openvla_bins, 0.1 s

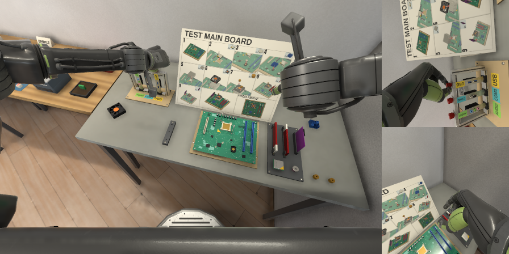R 245 -98 440, -9 -1 100, 97 -23 9, 19, tips 15 23 125, 15 70 125, 6 44 74, -10 40 66, -21 39 60. L -144 -240 681, -39 -11 91, -84 45 -31, 0, tips 18 -38 123, 16 -58 126, 7 -44 63, -10 -42 57, -22 -41 51. Base. Head 0 56. Camera 584, 0 -55 -83

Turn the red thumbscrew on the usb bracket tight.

128 128 128 128 128 128 50 128 128 128 128 128 128 128 128 128 128 128 128 128 128 128 128 128 128 127 136 140 1 128 128 128 128 128 128 128 128 128 128 128 128 128 128 128 128 128 128 128 128
